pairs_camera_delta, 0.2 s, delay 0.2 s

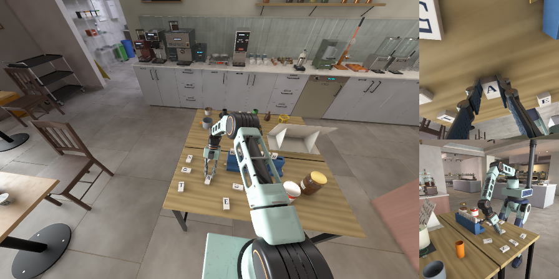R -1 223 902, -12 94 31, 97 18 -17, 31. Base. Camera 822, 0 -70 -71

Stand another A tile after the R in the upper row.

position x=+0 y=-6 z=-6 grip=-10 | base forward=+0 left=+0 turn_left=+0.0
